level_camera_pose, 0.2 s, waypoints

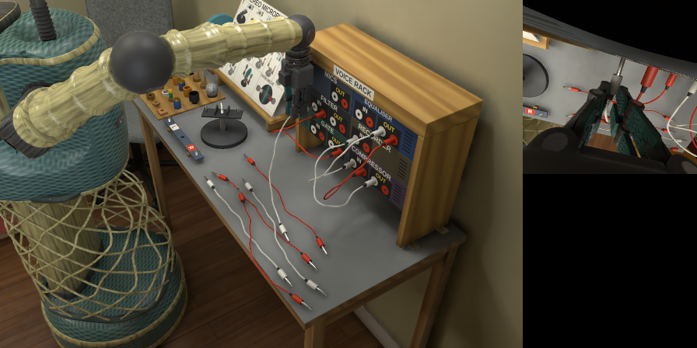R 77 800 1222, 0 100 0, 51 0 -86, 13. Camera 1827, -2 65 76, 100 3 0
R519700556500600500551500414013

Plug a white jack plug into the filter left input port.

R520700556507600504551500414000
